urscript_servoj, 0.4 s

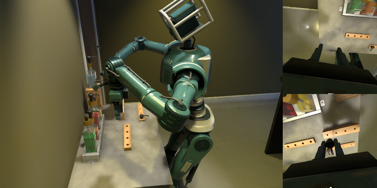R joints 97 38 -103 104 94 -81 57, 444 -144 189, -1 0 -100, 15 -99 0, 26. L joints 102 79 -78 121 105 -109 44, 338 346 331, 0 0 -100, 0 -100 0, 46. Torso joints 442. Base. Camera 168 1142 821, 8 -89 -45, -100 -8 -3
servoj([1.6950, 0.6629, -1.7923, 1.8232, 1.6339, -1.4119, 0.9927]) # right
rq_move(194) # right
servoj([1.7805, 1.3873, -1.3620, 2.1171, 1.8305, -1.8986, 0.7754]) # left
rq_move(148) # left
set_torso([0.442])
set_base([0.000, 0.000, 0.0000])

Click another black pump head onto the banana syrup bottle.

servoj([1.7362, 0.3772, -1.6959, 1.3665, 1.7328, -1.5429, 0.8265]) # right
rq_move(217) # right
servoj([1.7804, 1.3880, -1.3621, 2.1167, 1.8312, -1.8982, 0.7746]) # left
set_base([0.000, 0.000, 0.0004])
